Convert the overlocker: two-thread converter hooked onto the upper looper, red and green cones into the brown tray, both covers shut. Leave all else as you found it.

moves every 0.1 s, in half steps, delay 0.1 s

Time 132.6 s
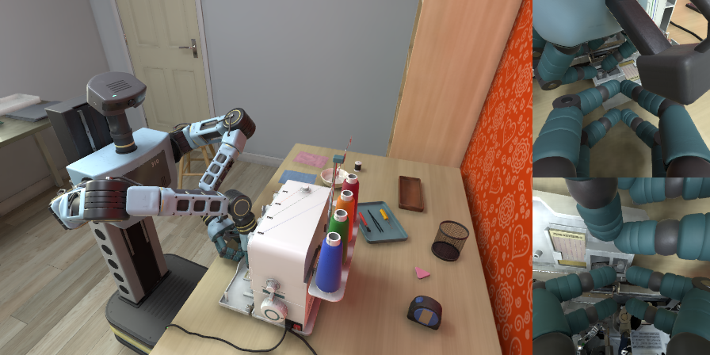C533 R493679408534594493521500598007t519488609i519512609m481512609r481488609e407602385 L473678413560547436427500432000t519505630i519492630m481493630r481506630e470610505

R500506500
R498504500
R498504502
R498506502
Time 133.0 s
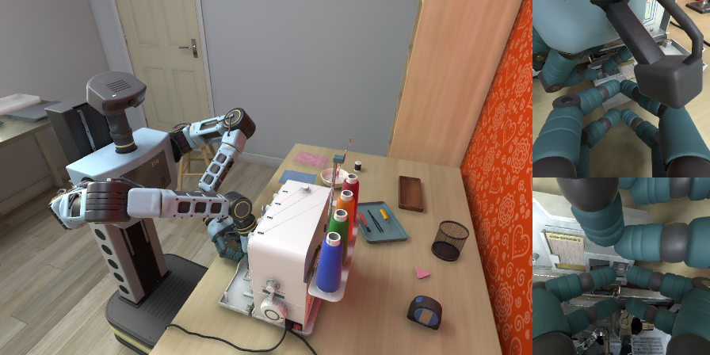C533 R493680407534594493521500598007t519488609i519512609m481512609r481488609e407603385 L473678413560547436427500432000t519505630i519492630m481493630r481506630e470610505

hold
R498498500
Rt500500501
hold
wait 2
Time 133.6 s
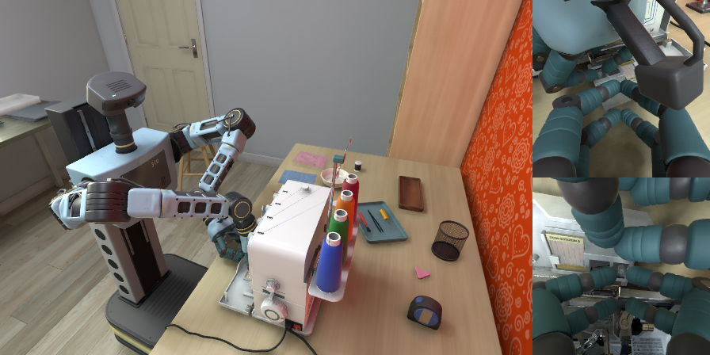C533 R493680407534594493521500598007t519489609i519512609m481512609r481488609e407603385 L473678413560547436427500432000t519505630i519492630m481493630r481506630e470610505

hold
Rt500505500i500495500m500495500r500505500 L500502498
L502504498
Rt500505500i500495500m500495500r500505500 L500504498
L500502500
R498498502t500502498i500496497m500496497r500504497
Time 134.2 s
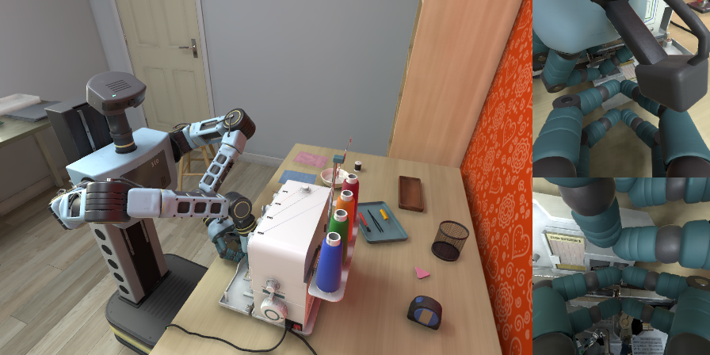C533 R493680407534594493521500598000t519493609i519508609m481508609r481492609e407603385 L473678413560547436427500432000t519505630i519492630m481493630r481506630e471610504

hold
Rt500503498i500496497m500496497r500504497
Ri500496498
Rm500495497r500505497
Rt500504498i500495497
Rt500504497i500494496m500494496r500506496
hold
Rt500505496i500493495m500493495r500507495
hold
R500498500t500506496i500492494m500492495r500508495
R500494500i500491493m500492494r500508494
R500488502t500506495
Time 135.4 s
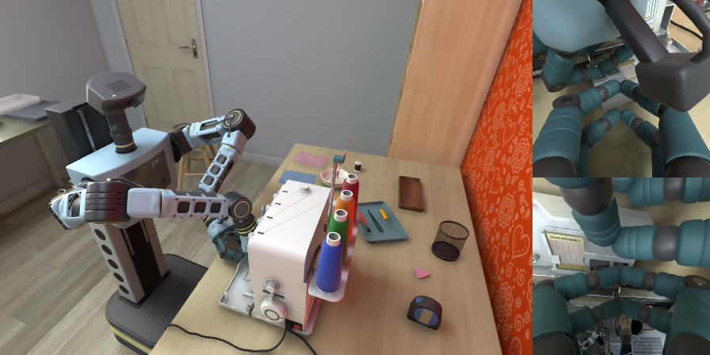C533 R493680407534594493521500598000t519494609i519506609m481505608r481495608e407603385 L473678413560547436427500432000t519505630i519492630m481493630r481506630e471611504

R498482502t500507495i500490492m500491493r500509493
R498474500t500507494i500489491m500490492r500510492
R498462500
R498458500t500508494i500488490m500489491r500511491
